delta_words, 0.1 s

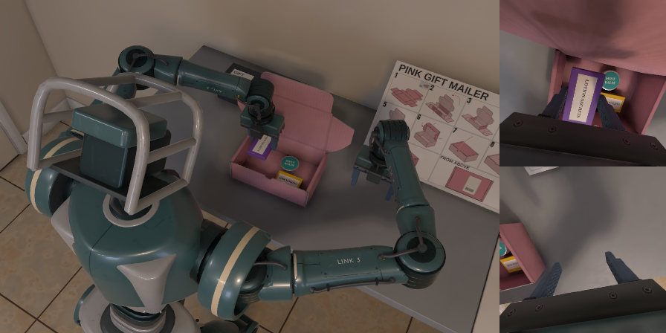R 311 973 669, 0 100 -1, 87 0 -49, 82. L 38 994 843, 7 99 11, 90 -1 -44, 55. Base. Camera 1964, 0 80 60, 100 0 0

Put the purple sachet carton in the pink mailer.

R right 0 tipaway 0 L down 23 close 4 B500500500
